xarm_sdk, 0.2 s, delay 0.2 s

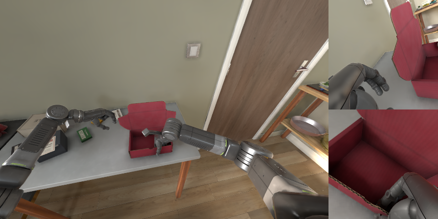R 449 -73 814, -28 21 -94, 96 2 -29, 0, tips 15 32 124, 22 44 124, 5 44 121, -10 43 56, -22 42 51. L 602 150 913, -1 -43 -90, -55 76 -35, 30, tips 15 -24 125, 23 -69 125, 6 -69 125, -10 -40 66, -21 -39 59. Base. Head -14 37. Camera 96 -20 1390, 75 -19 -63, -24 -97 1
right.set_servo_cartesian([448.8, -73.5, 813.7, -163.0, -12.0, 87.5])
right.set_gripper_position(0)
right.move_thumb(15.3, 31.7, 124.3)
right.move_index(21.9, 44.1, 123.5)
right.move_middle(5.1, 44.3, 121.1)
right.move_ring(-9.8, 43.2, 56.0)
right.move_little(-22.1, 42.0, 51.2)
left.set_servo_cartesian([602.0, 149.7, 913.4, -158.9, -14.0, -149.8])
left.set_gripper_position(265)
left.move_thumb(14.9, -24.4, 124.7)
left.move_index(23.2, -69.2, 125.0)
left.move_middle(5.8, -69.5, 124.8)
left.move_ring(-9.7, -40.3, 65.9)
left.move_little(-21.0, -38.9, 59.4)
base.move(0.0, 0.0, 0.0)
head.move(-13.7, 36.9)

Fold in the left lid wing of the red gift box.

right.set_servo_cartesian([444.6, -75.8, 799.4, -161.1, -11.2, 87.3])
right.move_thumb(18.9, 64.8, 110.1)
right.move_index(19.0, 34.0, 118.6)
right.move_middle(5.0, 37.8, 117.6)
right.move_ring(-9.9, 42.8, 55.8)
right.move_little(-21.8, 41.9, 51.5)
left.set_servo_cartesian([589.8, 111.1, 912.8, -158.1, -14.0, -149.3])
left.set_gripper_position(261)
left.move_thumb(15.1, -24.4, 124.8)
left.move_index(23.3, -69.1, 125.0)
left.move_middle(5.8, -69.1, 124.8)
left.move_ring(-9.9, -40.1, 65.3)
left.move_little(-20.8, -38.8, 59.5)
